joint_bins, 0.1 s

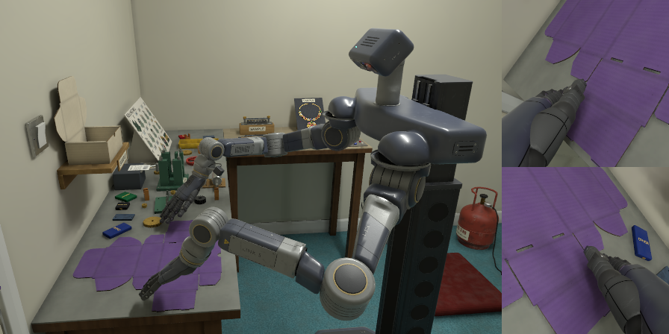R joints 44 71 -78 80 65 -69 8, 582 -199 834, -13 -5 -99, 90 42 -14, 28, tips 56 104 74, 26 141 101, 5 154 102, -18 145 97, -40 120 88. L joints 46 68 -73 78 64 -72 2, 583 223 832, -13 6 -99, -89 43 14, 28, tips 56 -104 74, 26 -140 101, 5 -153 102, -18 -145 98, -40 -121 88. Torso joints 489. Base. Camera 492 1001 1466, -8 -93 -36, -100 9 0

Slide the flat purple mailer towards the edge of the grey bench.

130 125 127 127 127 130 126 76 128 128 128 128 128 128 128 128 128 128 128 128 128 128 128 128 125 126 128 125 130 129 74 128 128 128 128 128 128 128 128 128 128 128 128 128 128 128 128 128 128 128
